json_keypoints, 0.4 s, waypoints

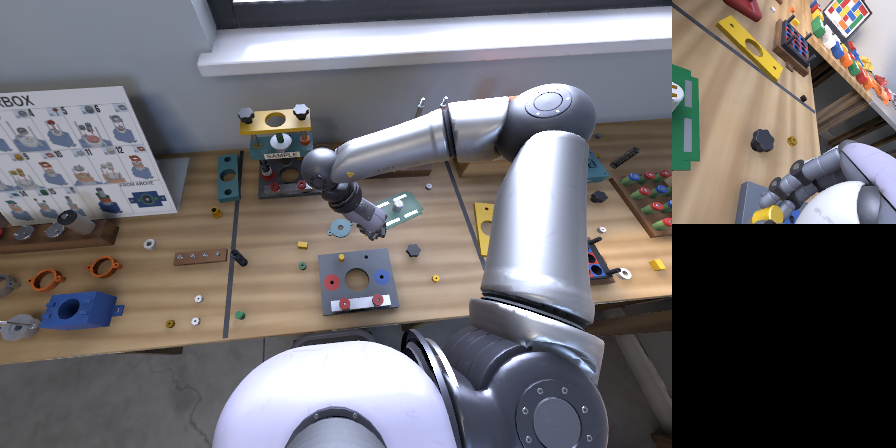R 360 -102 87, 0 0 -100, -49 -87 -1, 7, tips 13 28 104, 20 47 105, 5 49 105, -8 34 51. Base. Head -6 63. Camera 114 -8 615, 45 -4 -89, -10 -99 0
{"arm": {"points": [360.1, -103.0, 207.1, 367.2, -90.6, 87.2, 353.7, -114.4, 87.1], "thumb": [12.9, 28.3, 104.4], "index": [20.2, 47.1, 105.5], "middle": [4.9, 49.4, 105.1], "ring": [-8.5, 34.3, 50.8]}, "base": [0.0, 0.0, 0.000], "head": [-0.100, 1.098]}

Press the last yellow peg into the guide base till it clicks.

{"arm": {"points": [322.8, -100.5, 174.9, 329.8, -93.4, 54.9, 315.7, -107.6, 54.9], "thumb": [14.3, 33.9, 102.8], "index": [19.3, 43.2, 104.9], "middle": [4.9, 48.1, 104.7], "ring": [-8.5, 34.4, 50.7]}, "base": [-0.1, 0.1, 0.000], "head": [-0.099, 1.096]}
